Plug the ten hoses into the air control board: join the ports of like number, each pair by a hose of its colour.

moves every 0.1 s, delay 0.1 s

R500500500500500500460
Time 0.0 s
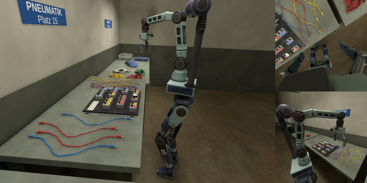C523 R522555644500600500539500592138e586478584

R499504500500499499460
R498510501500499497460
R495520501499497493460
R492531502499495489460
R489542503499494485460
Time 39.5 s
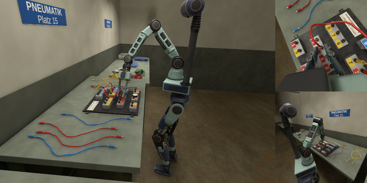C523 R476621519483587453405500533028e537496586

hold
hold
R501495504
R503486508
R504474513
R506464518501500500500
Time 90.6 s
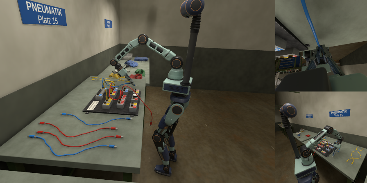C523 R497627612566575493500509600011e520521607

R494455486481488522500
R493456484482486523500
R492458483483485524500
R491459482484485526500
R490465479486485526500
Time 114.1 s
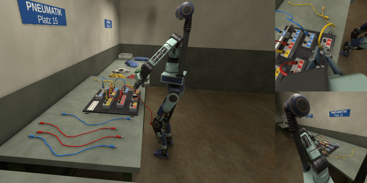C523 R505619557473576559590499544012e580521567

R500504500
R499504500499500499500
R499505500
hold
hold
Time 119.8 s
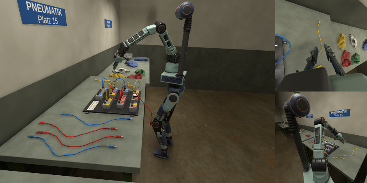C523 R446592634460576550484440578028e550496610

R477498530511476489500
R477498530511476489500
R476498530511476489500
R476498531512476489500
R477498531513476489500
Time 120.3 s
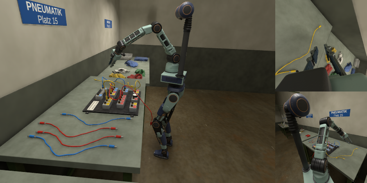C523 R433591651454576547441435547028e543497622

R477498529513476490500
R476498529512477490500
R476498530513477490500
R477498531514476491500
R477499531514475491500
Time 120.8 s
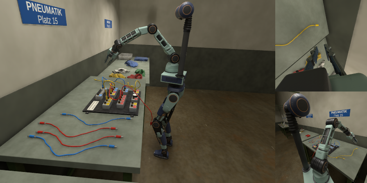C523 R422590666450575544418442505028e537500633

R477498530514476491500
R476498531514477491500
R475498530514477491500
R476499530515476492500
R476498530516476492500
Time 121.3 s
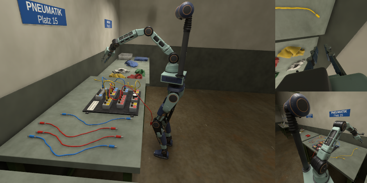C523 R410589683445573540418463455028e531506648

R477498530516477493500
R477498530515477493500
R479499527514479494500
R482498524513483495500
R487499516510487496500
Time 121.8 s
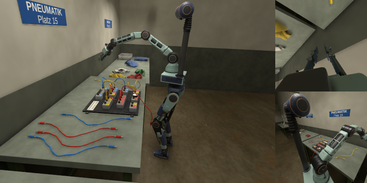C523 R397588701440571536443494418028e524519665

R492499509506492498500
R496499504
hold
hold
hold
hold
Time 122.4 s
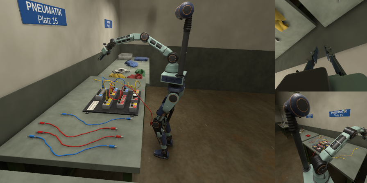C523 R395587703439571536449500414028e523522668

B499503500
B497509500
B494516500
B492522500
B491527500
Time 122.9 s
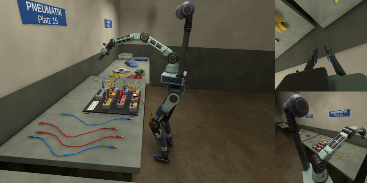C523 R395587698439571536449499414028e523522664

B490530500
B489532500
B488534500
B488534500
B488532500
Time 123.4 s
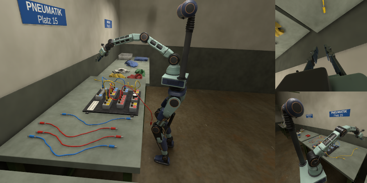C523 R393587680439570536449500414028e522522646

B489530500
B491525500
B493520500
B495514500
B498508500
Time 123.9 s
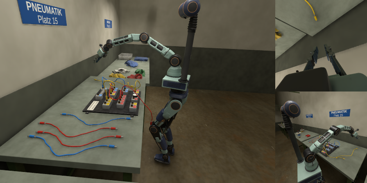C523 R393587665439570536449500414028e521522630

hold
hold
hold
hold
hold
hold
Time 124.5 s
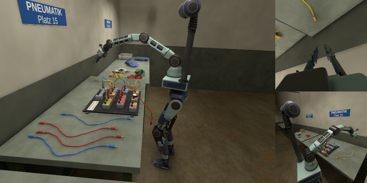C523 R392587664439570536449499414028e521522628

R500507500
R500515500
R500529500
R501540500
R500551499
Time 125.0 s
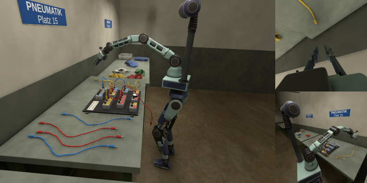C523 R393597664439571536449499414028e520524628

R500556499
R501553499
R501545500
R501535500500499499500
R500524500
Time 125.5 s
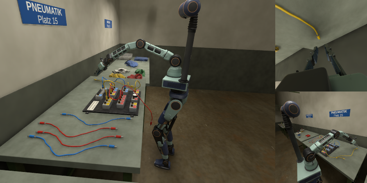C523 R393625664439571535450500414028e513537625

R500514500
R500507499
hold
hold
hold
R497503502
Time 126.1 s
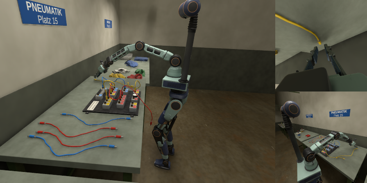C523 R393629664439571535450500413028e512539625

R494506505
R493511507
R492513507501500501500
R494514505
R497513502
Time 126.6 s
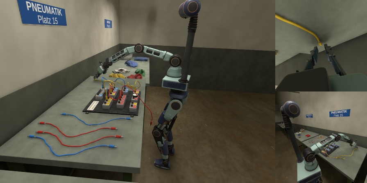C523 R390633666439571536450500414028e510546627

R499509501
R500506500
hold
hold
R500502500500500500472
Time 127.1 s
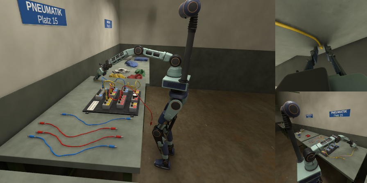C523 R389638667438570536450500414028e509550627

hold
hold
R501502501500500499500
hold
hold
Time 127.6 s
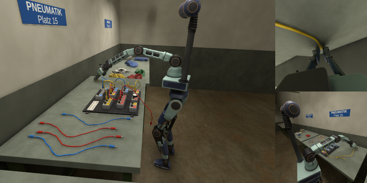C523 R389638667438570536450500413013e509550627

hold
hold
hold
hold
R500495500499501500500
R500488500498502501500
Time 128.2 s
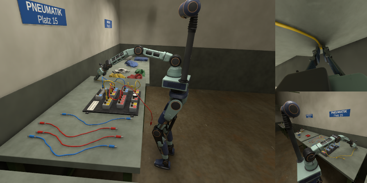C523 R389638667438570536450500413012e509550627

R500476499494505503500
R502469499489509505500
R504466498484514507500
R506464496480518508500
R507464494478520509500
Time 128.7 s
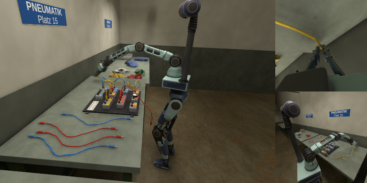C523 R390625666438571533439483423012e512540628

R509465493477520509500
R509465493476520509500
R510466493477520508500
R510466493477520508500
R509466493477520507500
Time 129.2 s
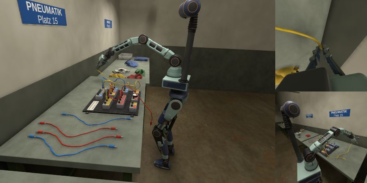C523 R395606662436572527424445466012e520524629

R509466493476520507500
R509466493476521507500
R510467493477520506500
R509466492476521506500
R509467491476520505500
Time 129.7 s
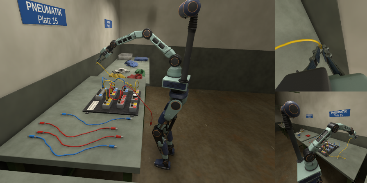C523 R400587658434572520432431524012e529511628

R509466490476520505500
R508466489475521505500
R508467489476520504500
R508467489476520504500
R509467490476520503500
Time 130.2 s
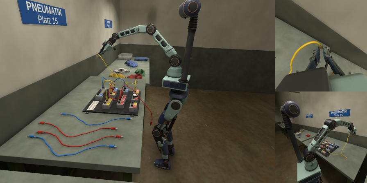C523 R405566652432572512462451579012e538500625

R508467489475521503500
R508468488476520503500
R507471483478518502500
R505475476481515501500
R502483465488510501500
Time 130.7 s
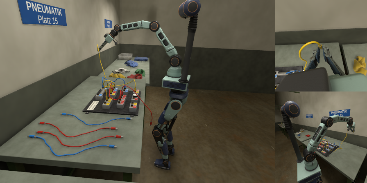C523 R409551645430572506495488599012e543495621

R499490454493506501500
R497495445496503500500
R496499440
R496501437500500500500
R496500436
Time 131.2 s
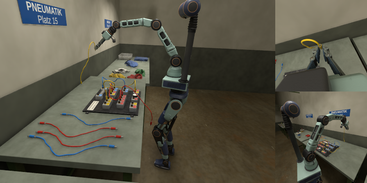C523 R408545616430572503506501600012e544492606

R497500438
R497501438
R498502437
R499502437
R500503439
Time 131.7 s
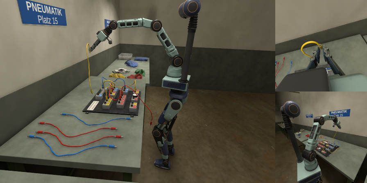C523 R405546581430572504507501600012e540496590

R500503438
R502505439
R505507440
R512512445
R520517452
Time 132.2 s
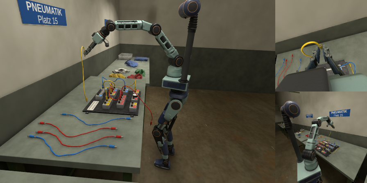C523 R406548551430572504507501600012e537502577

R529524457
R536529463
R539532466
R540533466
R540533466
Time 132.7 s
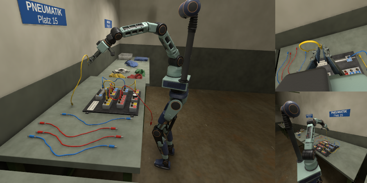C523 R421562528430571504506501600012e547500565

R540533467
R540534467
R540535467
R536536470
R531539474
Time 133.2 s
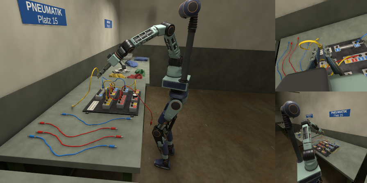C523 R443581509430571504506501600012e559500553

R523546481
R514550489
R506548495
R502543499
R499532502
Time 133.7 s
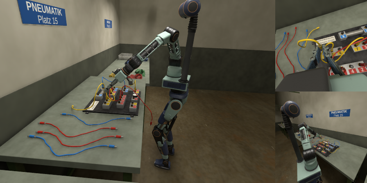C523 R453606499430571504507501600012e564510539

R499524503
R500513502
R500507502
hold
hold
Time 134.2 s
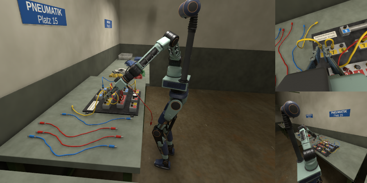C523 R453617499430572503506501600012e563517534

hold
hold
hold
hold
hold
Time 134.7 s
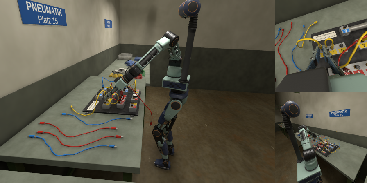C523 R453617499430572504506501600012e563517534

hold
hold
hold
hold
hold
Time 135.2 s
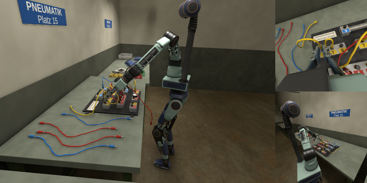C523 R453617499430572504506501600012e563517535

hold
hold
hold
hold
hold
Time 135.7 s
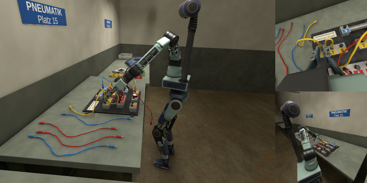C523 R453617499430572504506501600012e563517535

hold
hold
hold
R500501501499500501500
R500502502
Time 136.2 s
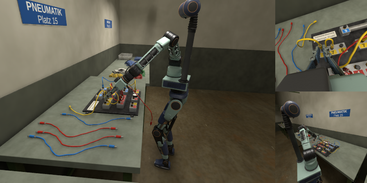C523 R453617499430572503506502600012e563517535

R501504501499500501500
R500506500
R500507500
R500507500
R500506500500500499500
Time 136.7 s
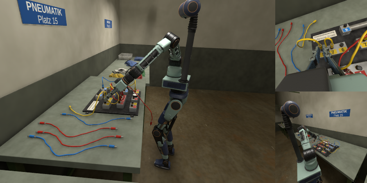C523 R453620500429571503506503600012e564518533

R500505500
R500504500
R500505500
R500505500500500499500
hold
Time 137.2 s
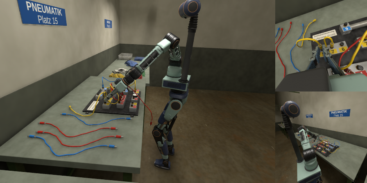C523 R453621500429571503506503600012e564520532

hold
R499508501
R499512501500500498500
R499514501
R499515501500501498500
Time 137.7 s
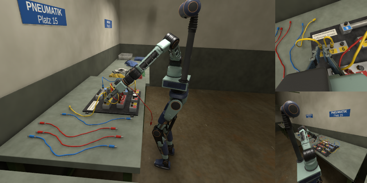C523 R453622500430571502506503600012e563520532

R499518501
R499520501500500497500
R499520501
R499517501
hold
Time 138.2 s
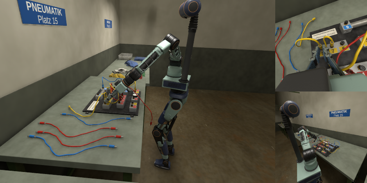C523 R453624500430571502507503600012e563522531

R499516501
R499509501501500498500
R500502501501500499500
R500499501500500500500
R500496501
